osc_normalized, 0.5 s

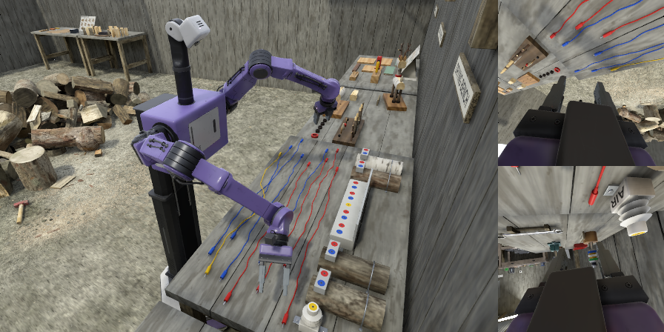R 607 -387 119, 26 -74 -62, 94 33 0, 57. L 466 493 271, -22 42 -88, -68 -72 -17, 56. Base. Camera 821 -894 883, -41 74 -53, 88 47 -2

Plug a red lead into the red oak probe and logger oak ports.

[0.104, 0.004, -0.130, -0.002, 0.003, -0.004, 0.39, 0.309, -0.002, -0.457, 0.226, 0.242, -0.461, 0.17, 0.000, 0.000, 0.000]
